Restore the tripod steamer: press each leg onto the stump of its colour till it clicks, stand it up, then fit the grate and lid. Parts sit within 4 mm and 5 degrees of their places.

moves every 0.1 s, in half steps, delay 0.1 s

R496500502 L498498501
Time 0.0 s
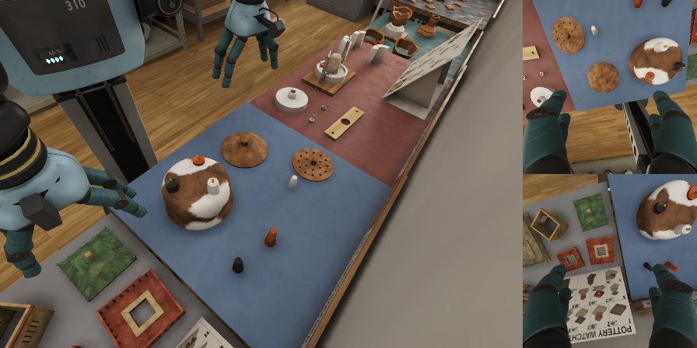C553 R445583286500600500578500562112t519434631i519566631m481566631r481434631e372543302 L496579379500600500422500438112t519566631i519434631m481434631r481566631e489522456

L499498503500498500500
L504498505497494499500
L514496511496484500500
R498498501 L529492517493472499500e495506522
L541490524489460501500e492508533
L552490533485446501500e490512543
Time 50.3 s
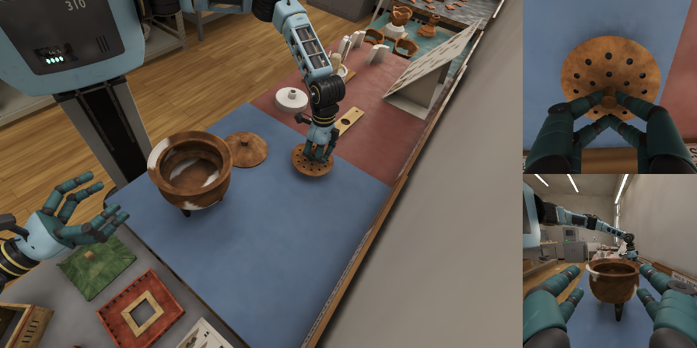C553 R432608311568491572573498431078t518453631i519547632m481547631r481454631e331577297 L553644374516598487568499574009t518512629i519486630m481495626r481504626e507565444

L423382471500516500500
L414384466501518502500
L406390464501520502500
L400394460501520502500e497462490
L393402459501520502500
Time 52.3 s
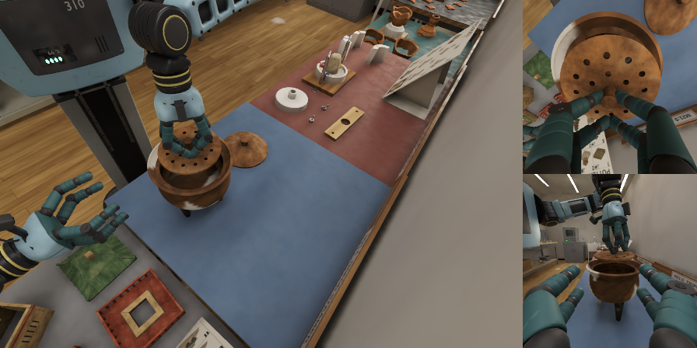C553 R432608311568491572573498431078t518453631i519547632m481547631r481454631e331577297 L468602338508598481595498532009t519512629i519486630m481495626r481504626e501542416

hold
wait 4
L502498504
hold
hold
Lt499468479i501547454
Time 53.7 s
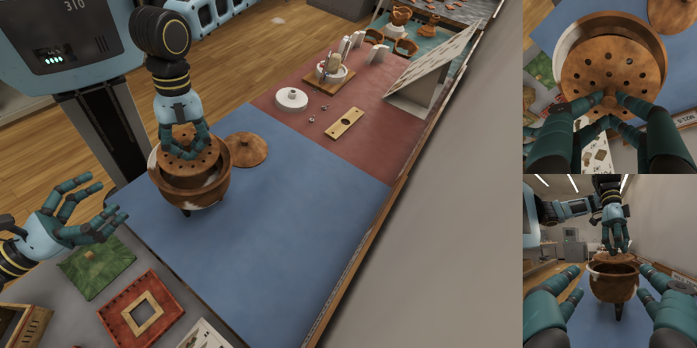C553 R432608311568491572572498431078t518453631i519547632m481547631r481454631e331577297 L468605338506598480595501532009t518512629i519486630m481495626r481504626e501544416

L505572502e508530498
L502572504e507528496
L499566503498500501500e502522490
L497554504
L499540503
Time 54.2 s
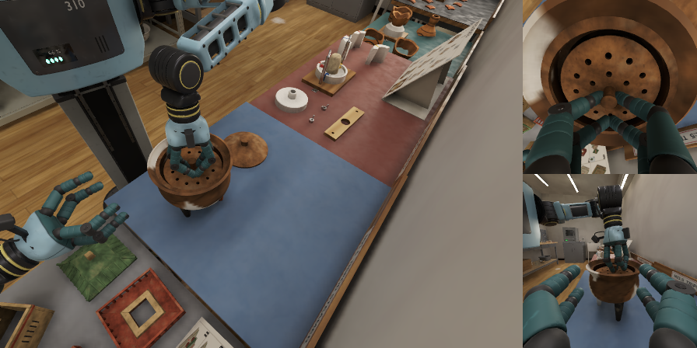C553 R432608311568491572572498431078t518453631i519547632m481547631r481454631e331577297 L468619338503598479595503532009t518512629i519486630m481495626r481504626e502549415

L499528503
L499518503
L499510503
hold
hold
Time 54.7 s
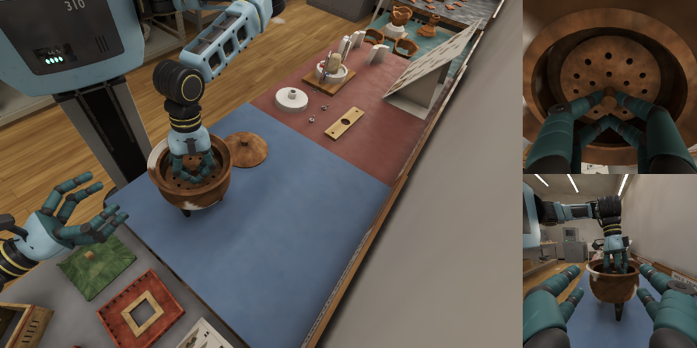C553 R432608311568491572572498431078t518453631i519547632m481547631r481454631e331577297 L468624338503598479595504532009t518512629i519486630m481495626r481504626e503552414

hold
L501502502t500475486i501541468m500531475r500469475
L503500501t500491496i500517492m500512493r500488493
Lt500501500i500499500m500499500r500501500
L501498502t500503500i500497500m500497500r500503500
L502482504t500505500i500495500m500495500r500504500
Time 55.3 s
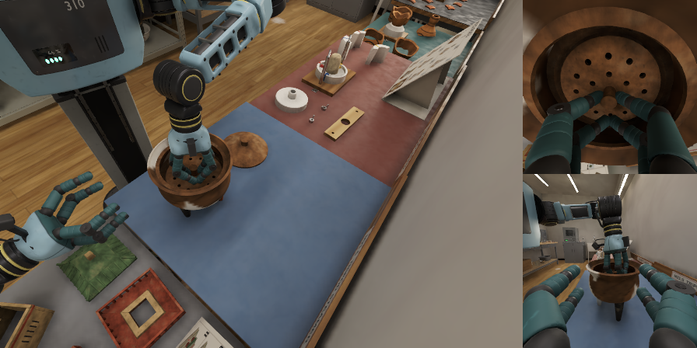C553 R432608311568491572572498431078t518453631i519547632m481547631r481454631e331578297 L468624337503598479595504532013t518513629i519485630m481493627r481506627e503552414

L504460509500502500500t500519501i500482500m500480503r500520503
L514434520500506500500t500520502i500480501m500477504r500523504
L526416534500512500500t500515502i500486501m500479504r500522504
L543418557500524500500m500487502r500514502
L559428578502538499500i500499500
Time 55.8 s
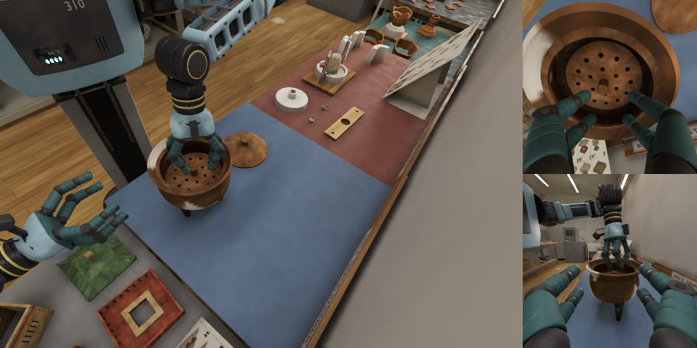C553 R432608311568491572573498431078t518453631i519547632m481547631r481454631e331577297 L472611342502598479597504526051t518534631i519466631m481470631r481530631e504548423

L571452594504548498500r500504500
L575474603504554498500m500498500
L573498609504556498500
L570518610503558496500
L565538609503558496500
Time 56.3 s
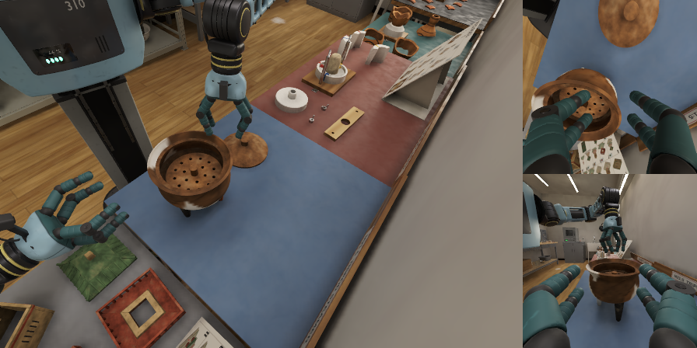C553 R432608311568491572572498431078t518453631i519547632m481547631r481454631e331577297 L488606364495598480599502487052t518534631i519466631m481467631r481534631e505554450

L557552608505558496500
L546568602505556496500
L534580597503556496500
L519584580503552496500
L506580562503544496500
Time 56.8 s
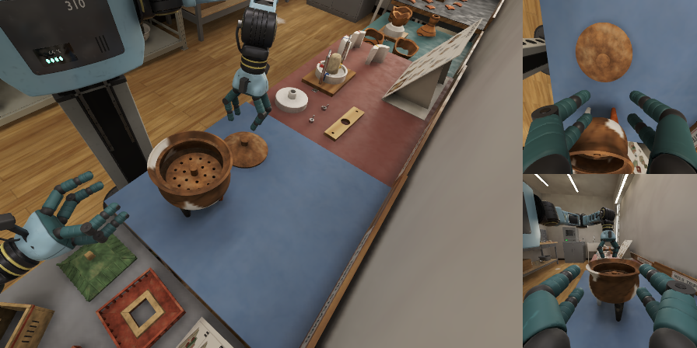C553 R432608311568491572572498431078t518453631i519547632m481547631r481454631e331577297 L497618383490598484587501451052t518534631i519466631m481466631r481534631e500562467

L494564543501534497500
L490548525502524499500
L491526513502514499500
L494512505
hold
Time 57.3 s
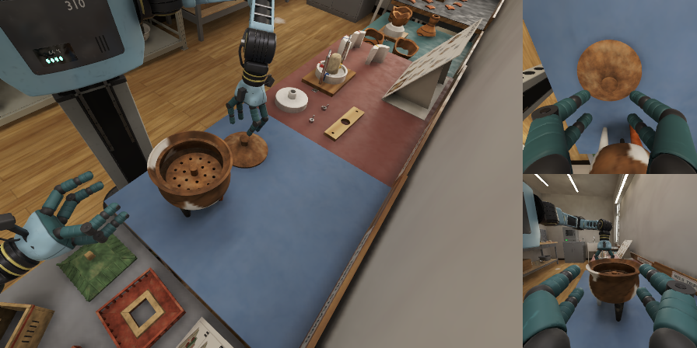C553 R432608311568491572572498431078t518453631i519547632m481547631r481454631e331578297 L496630390488599487575500434052t518534631i519466631m481466631r481534631e497566473

hold
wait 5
L494518496
L492540493
L488560490498500501500
L488568490
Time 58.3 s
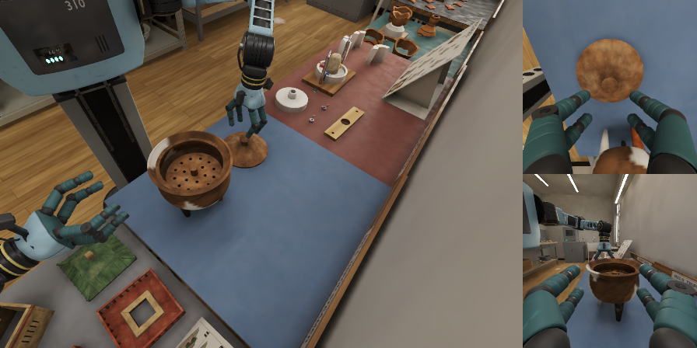C553 R432608311568491572572498431078t518453631i519547632m481547631r481454631e331578297 L495634390488599488575500434052t518534631i519466631m481466631r481534631e498566471

L488566493
L490556494
L494540496e513500480
L495526498e507498488
Le505496491
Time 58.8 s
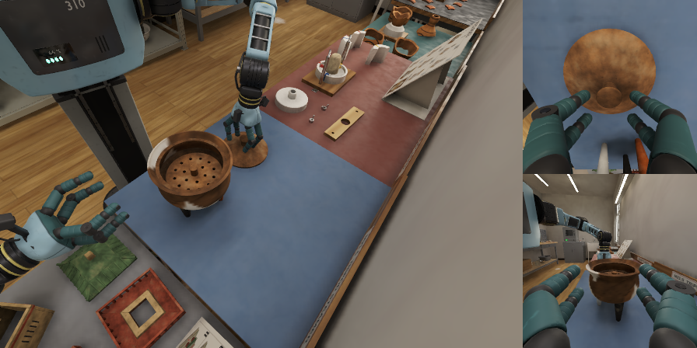C553 R432608311568491572572498431078t518453631i519547632m481547631r481454631e331577297 L493647388488598487575500434052t518534631i519466631m481466631r481534631e500567467

hold
hold
hold
Lt500494500i500506500m500506500r500494500
Lt500488500i500512500m500512500r500488500
Lt500488500i500512500m500512500r500488500
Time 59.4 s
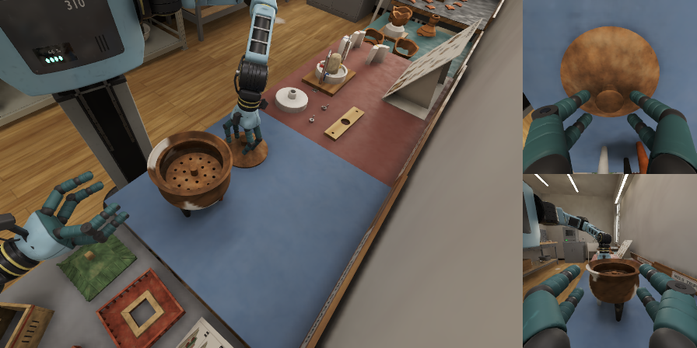C553 R432608311568491572572498431078t518453631i519547632m481547631r481454631e331577297 L493648388488598487575500434047t518532631i519468631m481468631r481532631e500566467

Lt500487500i500512500m500512500r500488500
Lt500487500i500512500m500512500r500488500
Lt500495498i500507498m500507498r500493498
Lt500483492i500526488m500525488r500475488
Lt500471482i500543470m500540471r500460471
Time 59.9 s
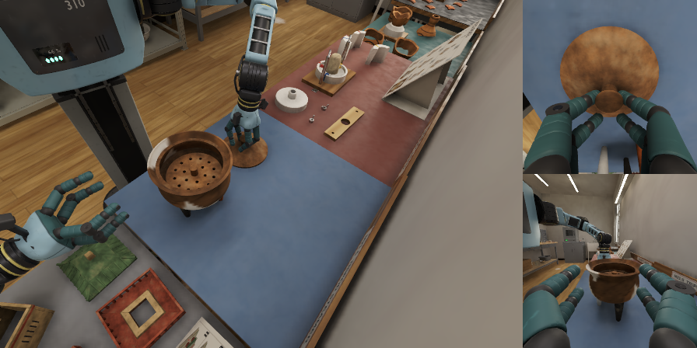C553 R432608311568491572572498431078t518453631i519547632m481547631r481454631e331577297 L493648388488598487575500434019t518517631i519481631m481485630r481515630e500566467

L498496501t500463474i500550455m500544459r500456459
L498480501t500465475i500549456m500536466r500464466
L498458501t501465476i500550455m500536466
L500430500499502498500r500464467
L502408499
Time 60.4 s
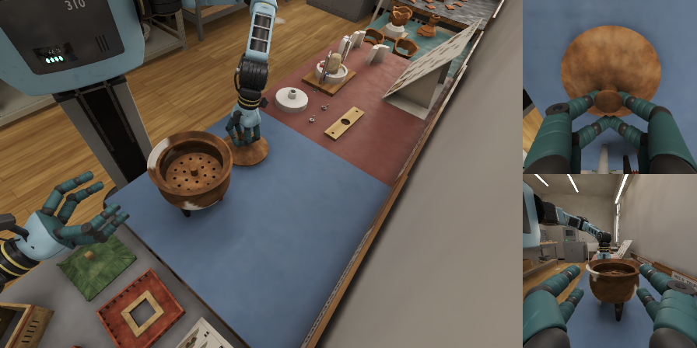C553 R432608311568491572573498431078t518453631i519547632m481547631r481454631e331577297 L493644388488598487575500434015t518514629i519483630m481496625r481504625e499566469

L503386496500504500500
L504374494500506500500
L503366487500508500500
L498366479502508499500
L491370464503508501500
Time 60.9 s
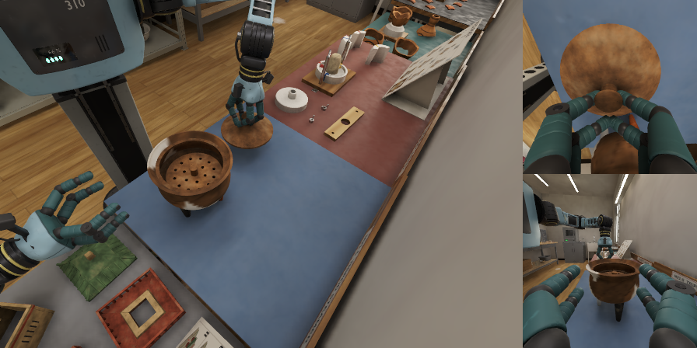C553 R432608311568491572573498431078t518453631i519547632m481547631r481454631e331577297 L494619386488598486572499431015t520514629i519483630m481495625r481504625e499563469

L481380447501508502500e525450434
L467396427500508500500
L451416413500508500500t499466477i500550454r500464466
L436440402500508500500
L425460397
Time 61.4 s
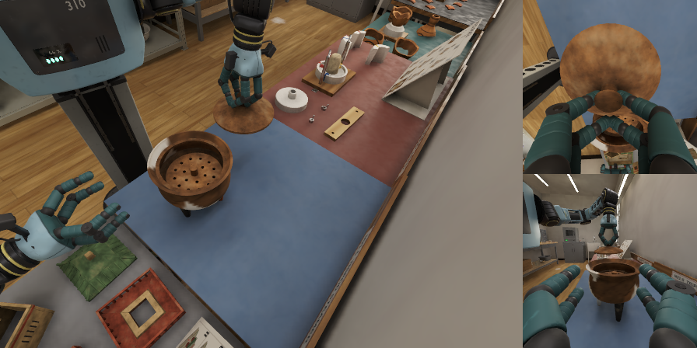C553 R432608311568491572573498431078t518453631i519547632m481547631r481454631e331578297 L489596372487598488568500427015t519514629i519483630m481495625r481504625e505551451

L419478395498506501500
L416492397498508501500
L417502403
L420510410497506499500e477474391
L433514426497506499500
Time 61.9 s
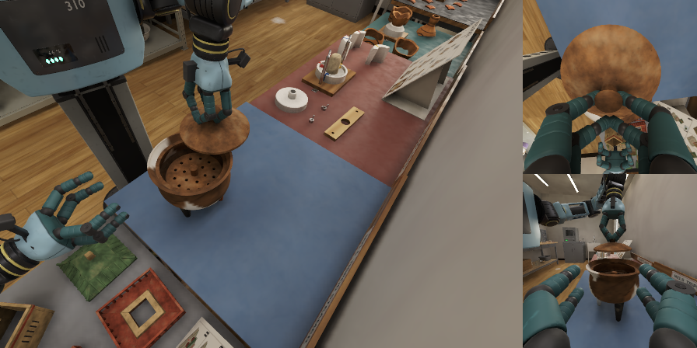C553 R432608311568491572572498431078t518453631i519547632m481547631r481454631e331577297 L474593352487599489565501424015t519514629i519483630m481495625r481504625e504545430

L446518444
L465516466
L480512483
L492506493
hold
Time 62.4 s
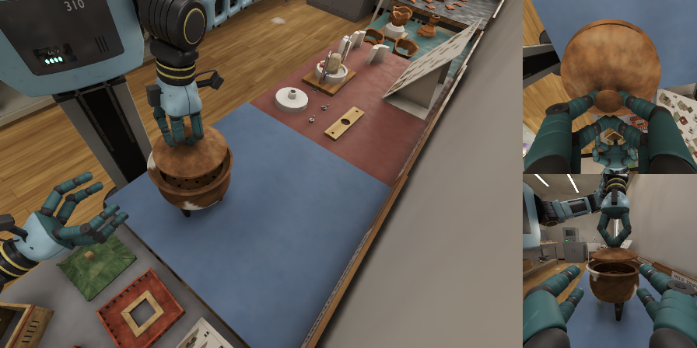C553 R432608311568491572572498431078t518453631i519547632m481547631r481454631e331577297 L463596339487599489563500422015t519514629i519483630m481495625r481504625e501543416

hold
hold
Lt500466478i501550453
hold
L500498504
hold
L500498504
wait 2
L501512502504502503500
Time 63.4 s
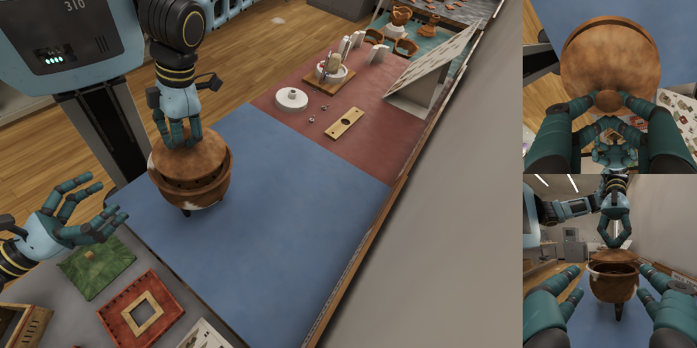C553 R432608311568491572572498431078t518453631i519547632m481547631r481454631e331577297 L463597339487598489563500422015t519514629i519483630m481495625r481504625e501543416

L501526502504502505500
L500538500504500505500
L501540502
L501534502
L499526503
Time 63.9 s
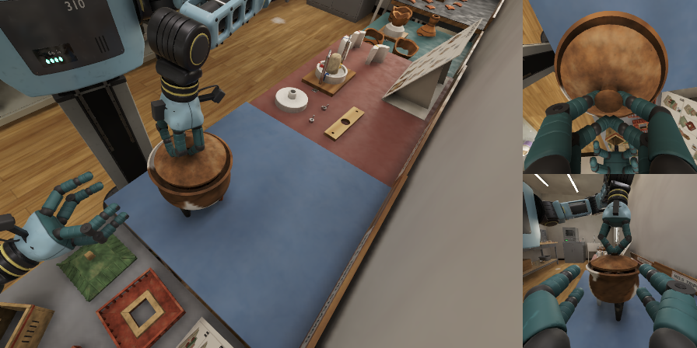C553 R432608311568491572572498431078t518453631i519547632m481547631r481454631e331577297 L463604339484598491563503422015t519514629i519483630m481495625r481504625e501546415

L499518503500500500500
L499512503
L499508503
hold
Lt500467479i501550452
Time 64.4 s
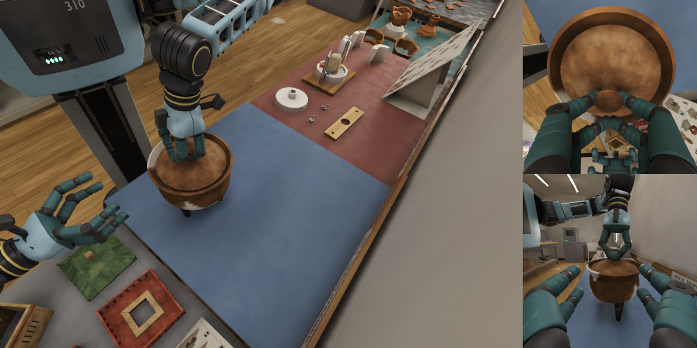C553 R432608311568491572572498431078t518453631i519547632m481547631r481454631e331577297 L463607339484598491563503422014t519514629i519483630m481495625r481504625e502547414

L499500503
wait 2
Lt500482492i501532482m500521486r500479486
Lt499500500i500501500m500499500r500499500
Lt500502500i500498500m500498500r500502500
L500498500t500504500i500496500m500496500r500504500
L499484503t500510500i500490500m500487502r500514502
L501466506t500527500i500475499m500472504r500529504
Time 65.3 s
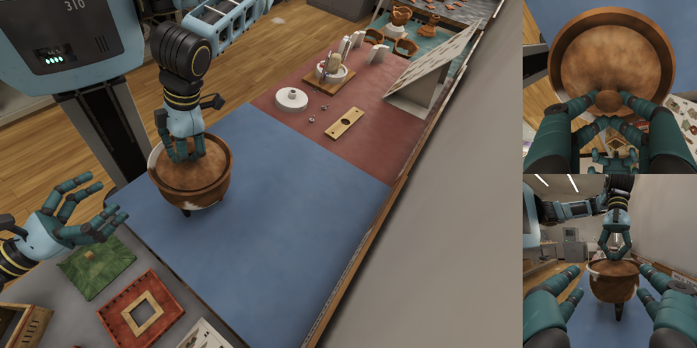C553 R432608311568491572572498431078t518453631i519547632m481547631r481454631e331577297 L463607339484598491563503422022t518518629i519480631m481492626r481508626e501547414

L502440517t500525501i500476500m500469504r500532504
L503422530t500517501i500483500m500475503r500526503
L503412547m500485501
L506408562m500492500r500508500
L508418570m500496500r500504500
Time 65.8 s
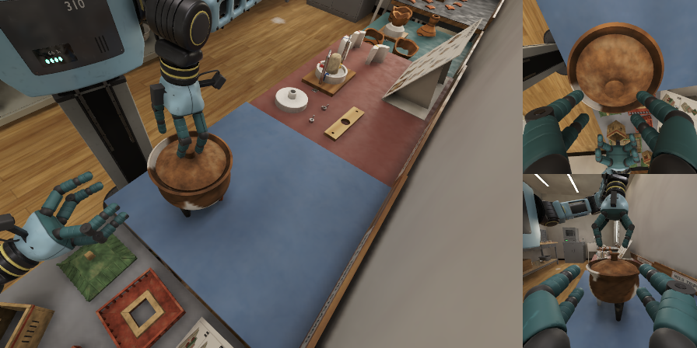C553 R432608311568491572573498431078t518453631i519547632m481547631r481454631e331577297 L463594343484598491563503422070t518543631i519457631m481460631r481540631e502543419

L508430567
L505450555
L504464540m500499500e500488531
L503480523
hold
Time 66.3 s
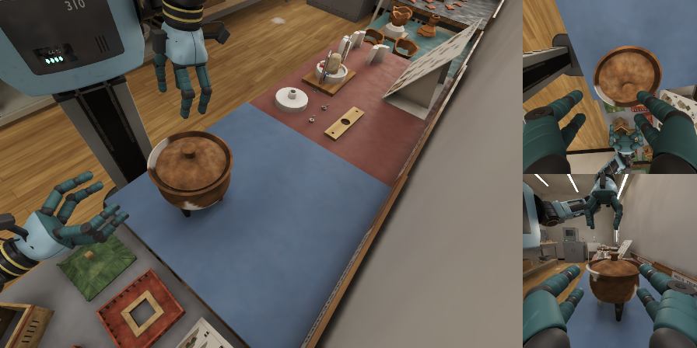C553 R432608311568491572572498431078t518453631i519547632m481547631r481454631e331577297 L465581355484598490563503422071t518544631i519456631m481457631r481544631e503540430

hold
hold
hold
hold
hold
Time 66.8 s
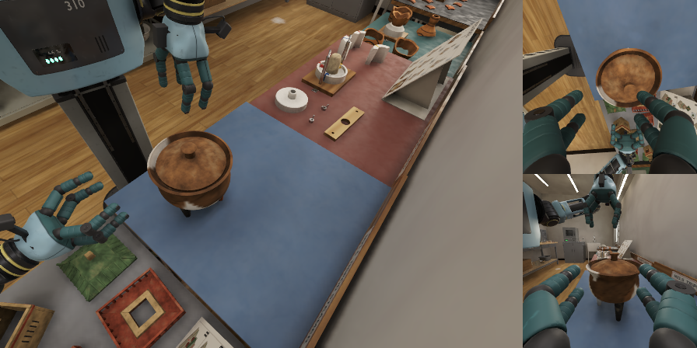C553 R432608311568491572572498431078t518453631i519547632m481547631r481454631e331577297 L465580356484598491563503422071t518544631i519456631m481456631r481544631e502539431

hold
hold
hold
hold
hold
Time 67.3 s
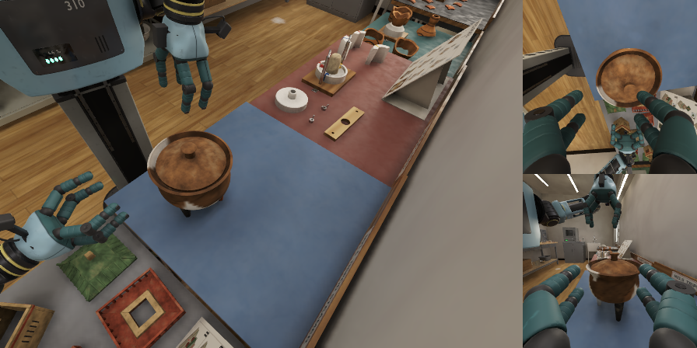C553 R432608311568491572572498431078t518453631i519547632m481547631r481454631e331577297 L465580356484598491563503422071t518544631i519456631m481456631r481544631e502539431

done
